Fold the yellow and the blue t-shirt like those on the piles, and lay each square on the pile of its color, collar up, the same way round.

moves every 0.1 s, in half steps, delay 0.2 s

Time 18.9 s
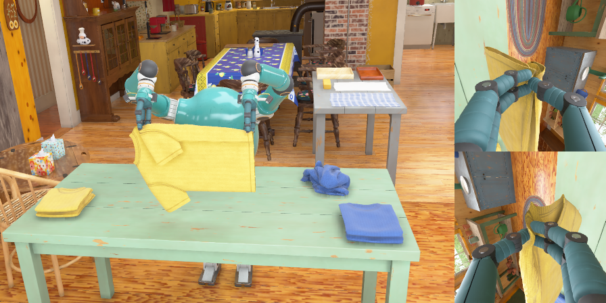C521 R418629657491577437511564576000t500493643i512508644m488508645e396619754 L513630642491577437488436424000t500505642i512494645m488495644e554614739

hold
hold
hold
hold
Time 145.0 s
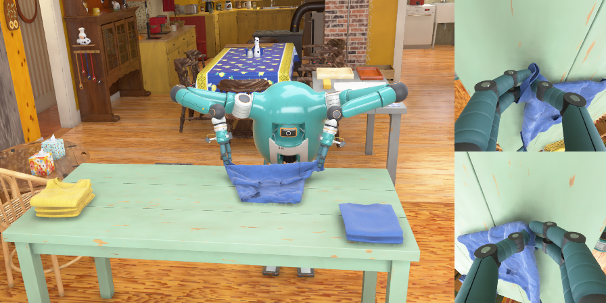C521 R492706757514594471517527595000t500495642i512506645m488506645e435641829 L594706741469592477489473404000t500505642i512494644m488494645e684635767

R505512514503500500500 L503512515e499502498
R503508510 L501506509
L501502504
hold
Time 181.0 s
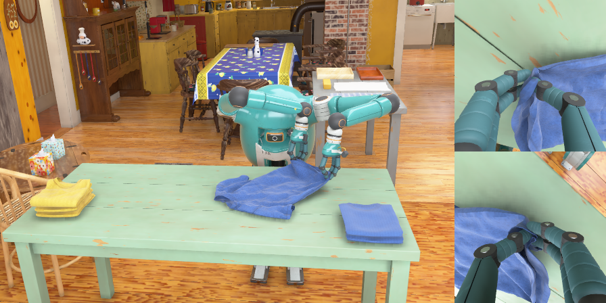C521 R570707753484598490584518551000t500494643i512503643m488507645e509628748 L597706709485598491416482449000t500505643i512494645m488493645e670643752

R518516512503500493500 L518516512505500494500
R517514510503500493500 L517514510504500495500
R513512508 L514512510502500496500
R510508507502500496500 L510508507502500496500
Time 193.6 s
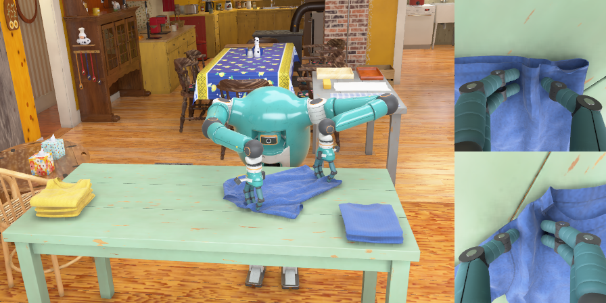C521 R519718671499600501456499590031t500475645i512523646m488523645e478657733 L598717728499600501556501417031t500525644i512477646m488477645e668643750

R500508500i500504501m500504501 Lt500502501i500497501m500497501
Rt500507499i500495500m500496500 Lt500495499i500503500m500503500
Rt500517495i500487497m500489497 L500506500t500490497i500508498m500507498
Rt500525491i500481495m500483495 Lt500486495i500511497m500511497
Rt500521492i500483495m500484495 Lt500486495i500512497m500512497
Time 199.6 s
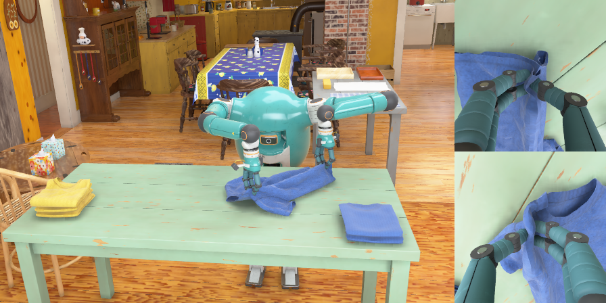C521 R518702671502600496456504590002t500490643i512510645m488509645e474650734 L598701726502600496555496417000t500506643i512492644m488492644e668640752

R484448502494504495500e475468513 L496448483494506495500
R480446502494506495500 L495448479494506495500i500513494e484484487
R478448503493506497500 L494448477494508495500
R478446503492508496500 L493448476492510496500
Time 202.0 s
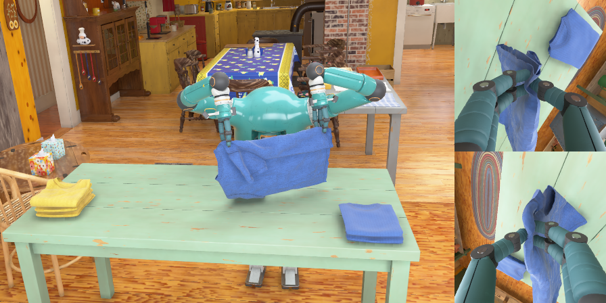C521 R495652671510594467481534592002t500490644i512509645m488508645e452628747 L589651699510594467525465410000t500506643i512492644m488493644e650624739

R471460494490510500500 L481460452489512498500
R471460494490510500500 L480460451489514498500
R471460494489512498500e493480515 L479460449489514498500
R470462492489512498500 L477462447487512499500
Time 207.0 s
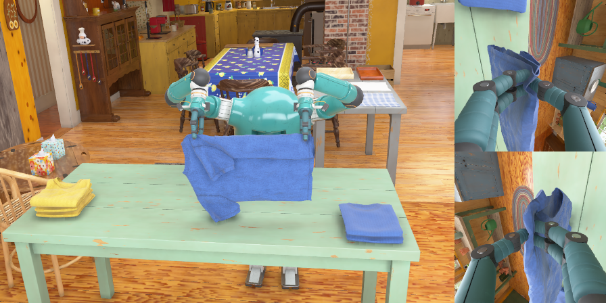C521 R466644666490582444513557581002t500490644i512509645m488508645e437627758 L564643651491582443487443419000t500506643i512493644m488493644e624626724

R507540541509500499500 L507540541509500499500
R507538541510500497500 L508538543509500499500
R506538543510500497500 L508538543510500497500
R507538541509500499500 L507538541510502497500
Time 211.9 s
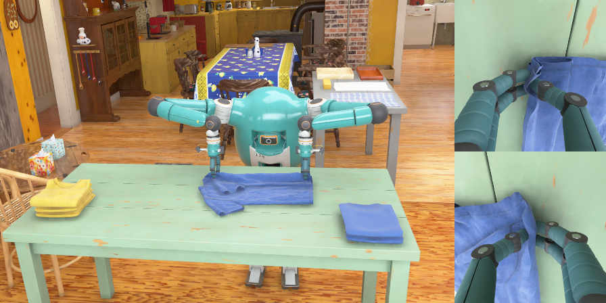C521 R477715742498599488515513598001t500491643i512509646m488509645e413644784 L576713727498599488485488402000t500506643i512492644m488493645e652647732

R500496503t500488502i500511501m500511501 L498496501t500515503i500488502m500488502
Rt500490502i500508501m500508501 L500496503t500512503i500491502m500491502
R500496500t500491501i500509501m500508501 Lt500509501i500491501m500491501
Rt500496500i500504500m500504500 L500498500t500504500i500496500m500496500
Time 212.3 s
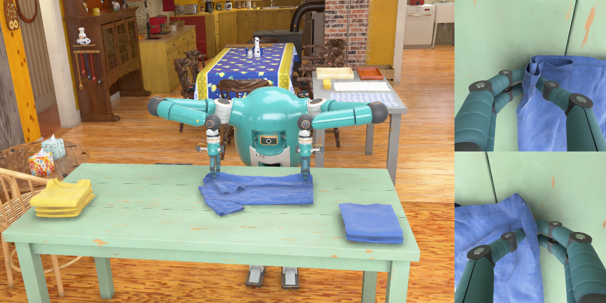C521 R477714743498599487515513598017t500482645i512516646m488516646e413644784 L576713727498599488485488402015t500517645i512485646m488484646e652647732

R500496500t500495500i500505500m500506500 L500496500t500505500i500494500m500494500
Rt500497500m500504500 L500496500t500503500i500496500m500497500
R501498502t500495500i500505500m500505500 L500496500t500505500i500494500m500494500
R501498502i500504500 Lm500496500
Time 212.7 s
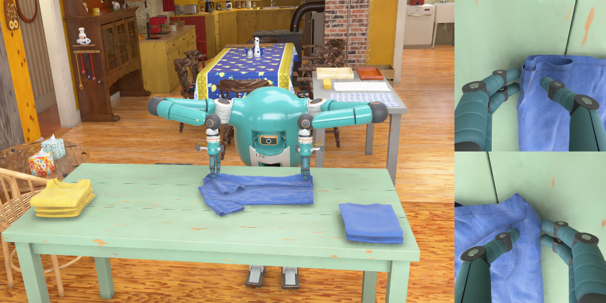C521 R477713743498599487515513598030t500476646i512522647m488523647e413644785 L576712727498599488485488402029t500524646i512478647m488478647e652646732

R501496502 L500498500
R500496500 L500496500
R500498500m500501500
hold
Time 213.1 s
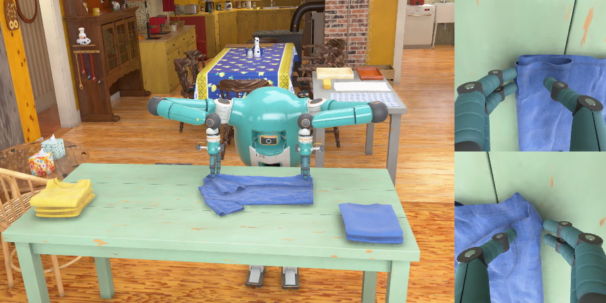C521 R477712743498599487515513598037t500472646i512526647m488526647e413644785 L576711727498599488485488402037t500528646i512473647m488473647e652646732

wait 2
R500488500503500500500 L500492500
R499474498t500501500i500499500m500499500 L500482500i500501500m500501500
R500460497504500499500e504480502 L502470499502500499500
R501450494506502498500e507474500 L500462497504502499500t500499500
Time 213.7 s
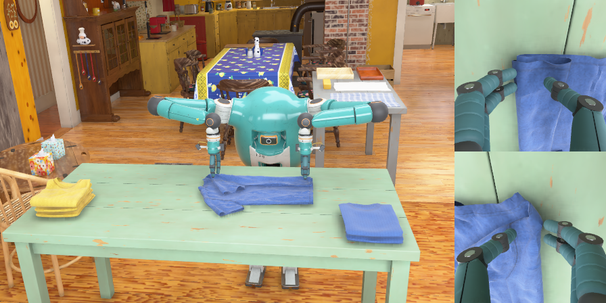C521 R477711743498599488515512598038t500472646i512527647m488527647e413643785 L576710727498599488485488402038t500528646i512473647m488473647e652646732

R501454484e509484491 L499464491504500499500
R501464470504500499500 L498470484504500499500
R503470452 L496474471
R504472433503500500500 L494478457503500500500
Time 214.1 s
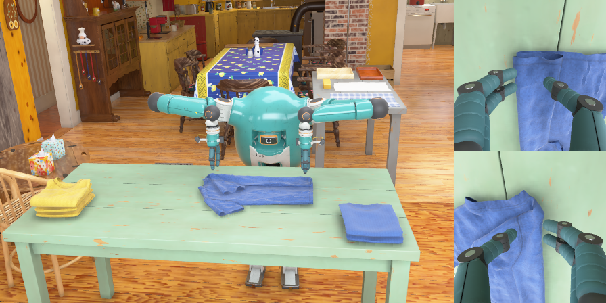C521 R477702741499600491516509598036t500473646i512526647m488526647e414639785 L577703727498600490484490402036t500527646i512474647m488474647e652642733

R505478421 L492482447
R505482411 L492486440502500499500
R506486408502500499500e536500443 L491490435502500499500
R505490411e538498446 L492492437502500499500
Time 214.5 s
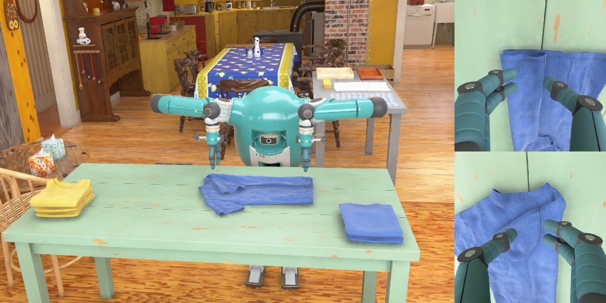C521 R478696728499600494516506599036t500473646i512526647m488526647e419639775 L575698718498600493484493402036t500527646i512474647m488474647e650642732

R504496416501500502500 L493496441502500499500
R505502423501500502500 L494500446502500499500
R504508426 L493506449502500499500e478502486
R504510426502500499500 L493508449503500500500
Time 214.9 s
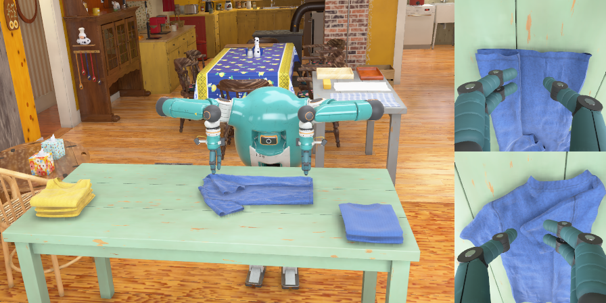C521 R480694708499600496515504599036t500473646i512526647m488526647e427640762 L574696704499600495484495401036t500527646i512474647m488474647e646643728

R505514428 L493510449
R505520428500500500500 L493516449502500499500
R504524426501500502500 L491520450502500499500
R504528429503500500500e557514460 L491522450
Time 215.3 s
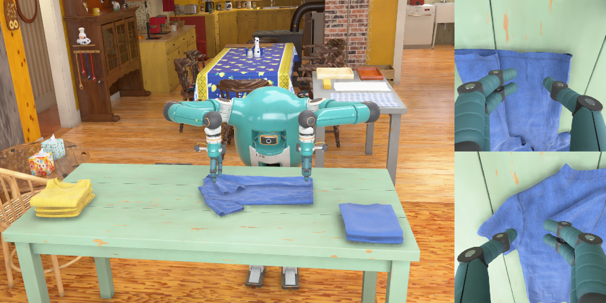C521 R481696691500600498515502599036t500473646i512526647m488526647e437643752 L572698693499600497484497401036t500527646i512474647m488474647e641644725

R505528438 L493520456500500500500
R505524448 L496518463502500499500
R504520460500502500500 L498516472
R502514474 L497512482
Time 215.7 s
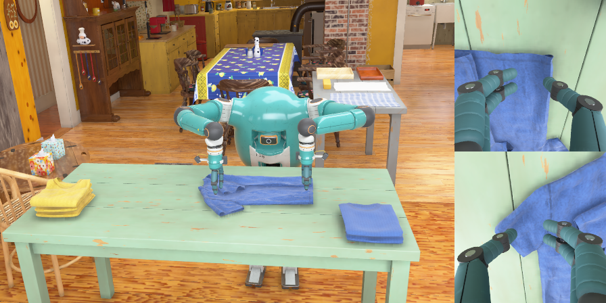C521 R483702676500600500515500599036t500473646i512526647m488526647e449646743 L571702682500600499484499401036t500527646i512474647m488474647e635648721

R501506487 L497506492
hold
hold
hold
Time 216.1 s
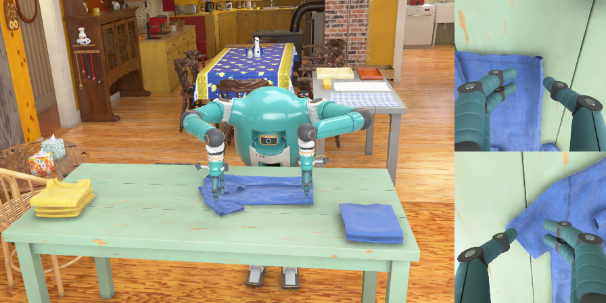C521 R483705670500600501516499599036t500473646i512526647m488526647e456649739 L570705677500600500484500401036t500527646i512474647m488474647e632649720

R502514496 L500512497501500502500
R505530494500498500500 L500526497
R507538495 L500534497503500500500
R508538497502500499500 L499534496
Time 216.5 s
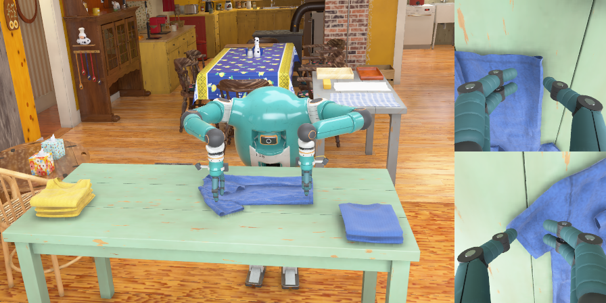C521 R483706669500600500516500599036t500473646i512526647m488526647e457650739 L570706677500600500484500401036t500527646i512474647m488474647e632650720

R508536494 L499532496502498499500
R507534495 L500530497
R503520498 L500520497501500502500
R502506499 L500506500
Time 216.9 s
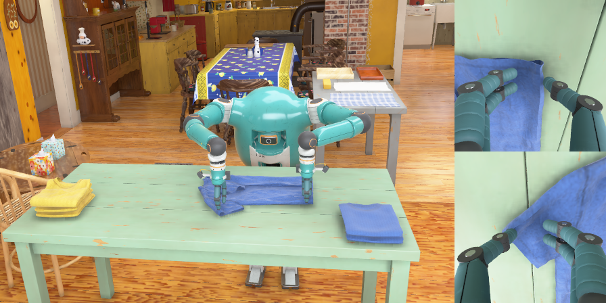C521 R485714668500600501515499599036t500473646i512526647m488526647e458654738 L570713676500600501485501401036t500527646i512474647m488474647e631653719

L500498500500500500500
R500500500
L500500500
R500502500 L500504500
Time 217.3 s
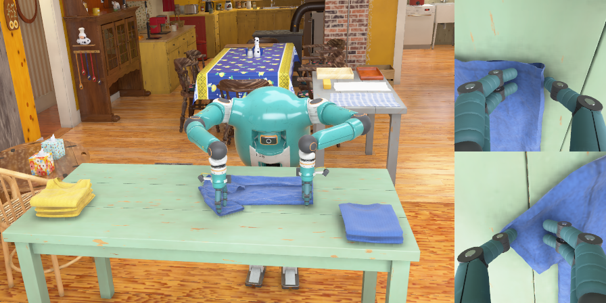C521 R486717668500600501515499599036t500473646i512526647m488526647e459656737 L570715676500600502485502401036t500527646i512474647m488474647e631655719

R500504500 L500506500
R500508500 L500508500
R500508500 L501508502
R500508500 L501508502
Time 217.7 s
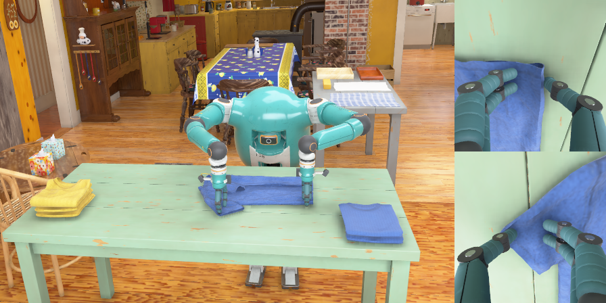C521 R485717668500600501515499599036t500473646i512526647m488526647e459656737 L570716676500600502485502401036t500527646i512474647m488474647e631655719

L500510500
R500508500i500501500
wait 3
Rt500508498i500495499m500495499 Lt500493498i500504499m500504499
Rt500515495i500489497m500489497 L500508500t500487496i500509498m500509498
Rt500520493i500485496m500485496 Lt500482494i500513497m500513497
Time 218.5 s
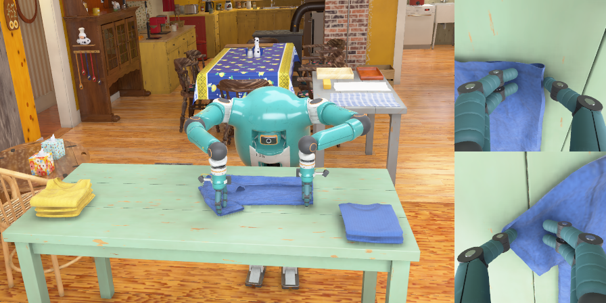C521 R486718668500600501515499599036t500473645i512526646m488526646e459657737 L570716676500600502485502401035t500527646i512474646m488475646e631655719

R499508498t500518494i500485496m500485496 Lt500484494i500514496m500514496
Rt500510497i500490498 L500508500t500488496i500511497m500511497
R500504500t500502501i500496500m500496500 Lt500497501i500505500m500505500
R500504500t500497503i500500502m500500502 Lt500503503i500500502m500500502
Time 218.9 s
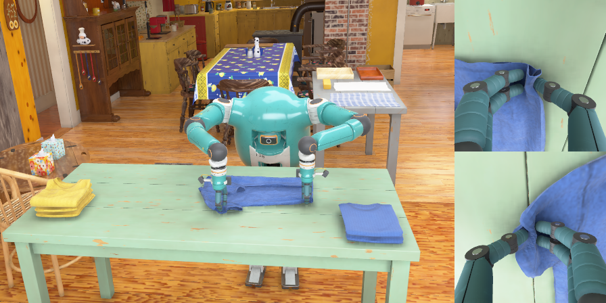C521 R486719668500600501515499599005t500491640i512513643m488513643e459657737 L570717676500600502485502401008t500511640i512485643m488485644e631655719

Rt500495504i500502503m500502503 L500506497t500505504i500498503m500498503
R499508498t500495504i500503503m500503503 L500508497i500497502
Rt500496503 Lt500504502i500497502m500497502
R500510500t500496502 Lt500503502i500497502m500497502
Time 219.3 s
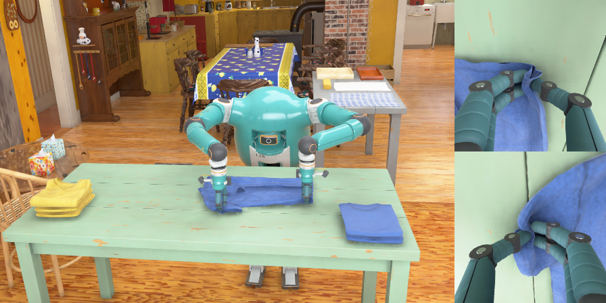C521 R486719668500600501515499599001t500492641i512509643m488510643e459657737 L570717676500600502485502401003t500510642i512490643m488490643e631656719

R500510500i500503502
R500508500t500495502i500505502m500504502 Lt500504501i500495502m500496502
Rt500492502i500507502m500507502 Lt500507502i500493502m500493502
Rt500491502i500509502m500509502 Lt500508502i500492502m500492502
Rt500491502i500509502m500509502 Lt500508502i500492502m500491502
Rt500492502i500509502m500509502 L501510502t500508502i500492503m500492503
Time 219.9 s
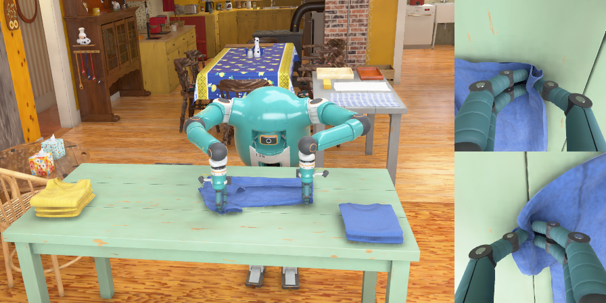C521 R486718668500600501515499599006t500488643i512511645m488511645e459657737 L570717676500600502485501401007t500513644i512488644m488489644e631656719

R500508500t500497502i500504502m500504502 Lt500504501i500495502m500495502
Rt500503500i500498500m500498500 L502510499t500498500i500500501m500500501
Rt500510497i500493498m500493498 L502510499t500491497i500505499m500505499
Rt500515494i500489496m500489496 Lt500486495i500509497m500509497
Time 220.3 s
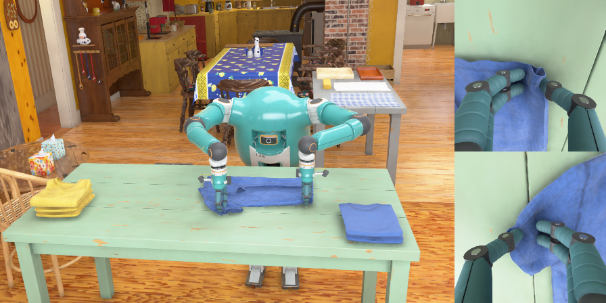C521 R486718668500600500515499599019t500481645i512517646m488517646e459657737 L570717676499600501485501401017t500518645i512484645m488484645e631655719

Rt500514494i500489496m500489496 L502508499t500485494i500511497m500511497
Rt500510495i500491497m500491497 Lt500486494i500511496m500511496
Rt500505498i500495499m500495499 Lt500492497i500507498m500507498
R499504498t500502500i500498500m500497500 L502508499t500496499i500504499m500504499
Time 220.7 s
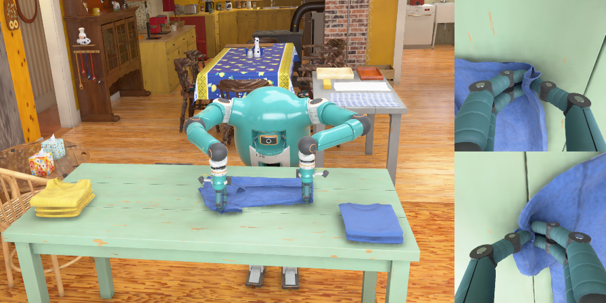C521 R486719668500600501515499599000t500493641i512508643m488509643e459657737 L570717676500600502485502401000t500507641i512491643m488491643e631656719

R499506498t500500501i500499501m500499501 Lt500499501i500502501m500502501
Rt500499501i500501501m500500501 Lt500501501i500500501m500500501
R499508498t500497502i500502502m500501502 Lt500502502i500498502m500498502
Rt500497502i500503502m500502502 L502510499t500502502
Ri500502502 Lt500501501
Rt500502500i500499500m500499500 Li500499501m500499501
Rt500505498i500497499m500497499 Lt500498500i500500501m500500501
R500508500t500511495i500492497m500492497 Lt500493497i500504499m500505499
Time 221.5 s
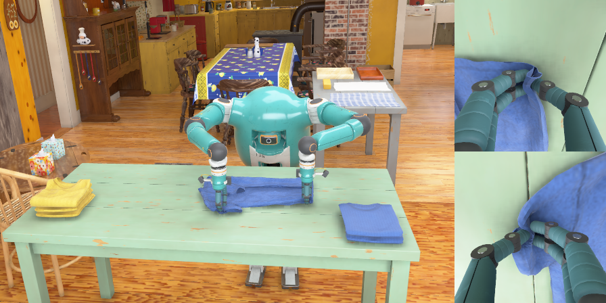C521 R486718668501600501515499599000t500491643i512508644m488508644e459657737 L570717676500600501485501401000t500508644i512492644m488491644e631656719

Rt500513494i500490496m500490496 L502510499t500487494i500509497m500509497
Rt500512494
Rt500513493i500489496m500489496 L500508497t500487493i500510496m500510496
R499508498t500515492i500488495m500487495 Lt500484491i500513495m500512495
Lm500513495
Ri500488495 L502510499t500484491
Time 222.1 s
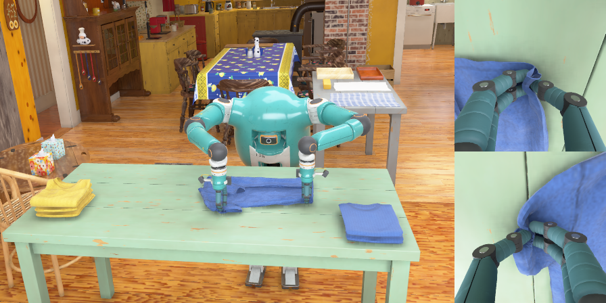C521 R486718668500600501515499599000t500493643i512506644m488507644e459657737 L570717677500600502485502401000t500506643i512493644m488493644e631656719

Lt500483491
Rt500516491m500487494
Li500513494
hold
Lm500513494
hold
R499506498 L500508497
R500502500
R498496501498500501500 L502506499497500500500
R500490503i500488494 L502504499
R501484504497500500500 L502502499496500501500
R502480506496500501500 L500500500496500501500
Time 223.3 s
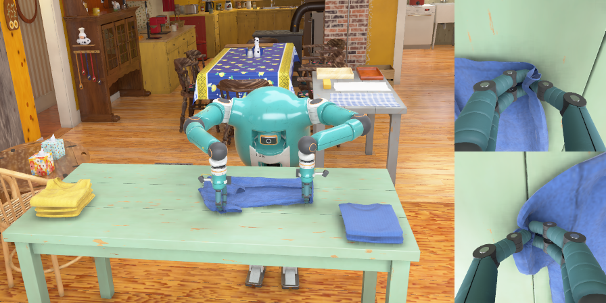C521 R485718668500600500515500599000t500493643i512506644m488507644e458657738 L570717676500600501485501401000t500506643i512493644m488493644e631655719

R500476507496500501500 L501496502496500501500
R501474509496500501500 L501494502494500502500
R502474513494500502500 L501492502493500500500
R504472517494500502500 L501490502493500500500
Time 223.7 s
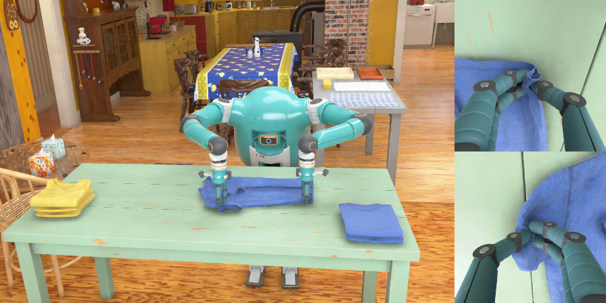C521 R486713670500600497515503599000t500493643i512506644m488507644e455654739 L570716676499600497485497401000t500506643i512493644m488493644e632655719

R503472518496500501500 L500490503493500500500
R503474518496500501500 L500490503494500502500
R505476521494500502500 L501490504491500501500
R505474524493500500500 L502490506491500501500
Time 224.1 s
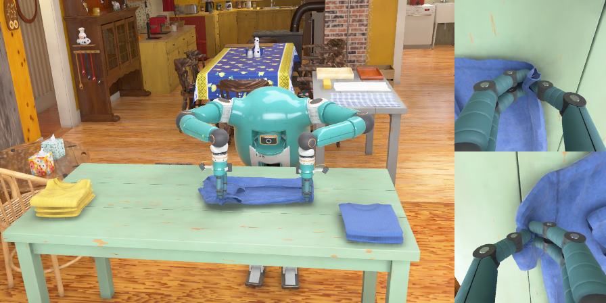C521 R486707673498600493515507599000t500493643i512506644m488507644e450651742 L570714677499600492485492402000t500506643i512493644m488493644e634654720

R504474529493500500500 L501490509491500501500
R504474534494500502500e473476524 L500490510490500503500
R507474537494500502500 L501490512490500503500
R508476539493500500500 L502490513490500503500
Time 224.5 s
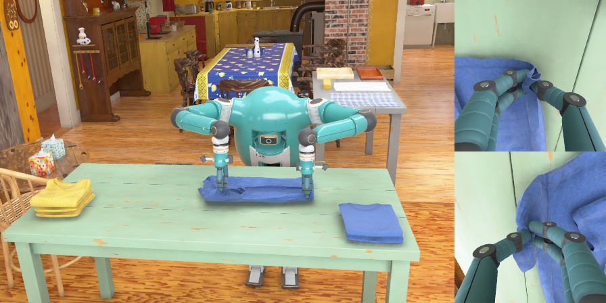C521 R487701679498599487515513598000t500493643i512506644m488507644e444648746 L570712678498599485485485402000t500506643i512493644m488493644e637652722

R506478540493500500500 L504490512488500501500
R506482540494500502500 L502494513490500500500
R506486540494500502500 L502496513491500501500
R506490540496500501500 L503496510490500503500
